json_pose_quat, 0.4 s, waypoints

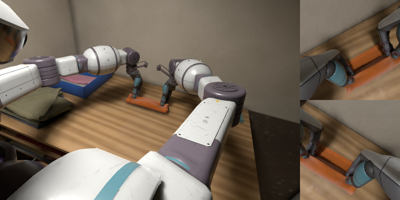R 875 -64 45, -50 8 -86, 87 7 -50, 0, tips 21 43 155, 30 63 155, 6 63 154. L 867 118 46, -50 -11 -86, -87 0 50, 0, tips 22 -45 155, 30 -65 155, 6 -64 154. Base. Camera 19 -249 683, 77 24 -58, 36 -93 9
{"right": {"position": [0.875, -0.064, 0.045], "rotation": [0.216, -0.664, -0.700, 0.149], "gripper": 0.000, "thumb": [0.021, 0.043, 0.155], "index": [0.030, 0.063, 0.155], "middle": [0.006, 0.063, 0.154]}, "left": {"position": [0.867, 0.118, 0.046], "rotation": [0.221, 0.693, -0.670, -0.145], "gripper": 0.000, "thumb": [0.022, -0.045, 0.155], "index": [0.030, -0.065, 0.155], "middle": [0.006, -0.064, 0.154]}, "base": [0.000, 0.000, 0.000]}

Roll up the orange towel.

{"right": {"position": [0.879, -0.064, 0.041], "rotation": [0.231, -0.665, -0.691, 0.162], "thumb": [0.023, 0.061, 0.149], "index": [0.029, 0.054, 0.152], "middle": [0.007, 0.060, 0.152]}, "left": {"position": [0.872, 0.119, 0.043], "rotation": [0.235, 0.694, -0.663, -0.158], "thumb": [0.023, -0.063, 0.149], "index": [0.029, -0.053, 0.151], "middle": [0.006, -0.061, 0.152]}}
